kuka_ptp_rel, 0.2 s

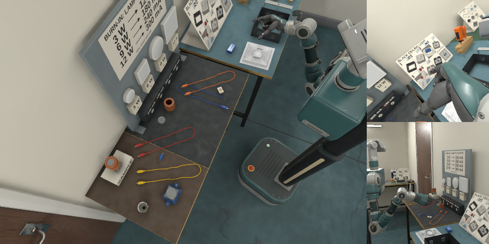R joints 4 14 24 137 34 -77 65, 499 -237 256, 63 65 -43, 72 -70 -1, 72, tips 15 -12 123, 15 106 124, 6 44 74, -10 40 66, -21 39 60. Torso joints 702. Base. Camera 131 668 1185, 32 -28 -91, -76 -65 -7

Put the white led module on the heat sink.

PTP_REL {A1 4.73, A2 1.04, A3 -6.52, A4 -5.61, A5 6.28, A6 -0.01, A7 -6.78}
GRIP(71.8)
SET_torso({t1 1.3})
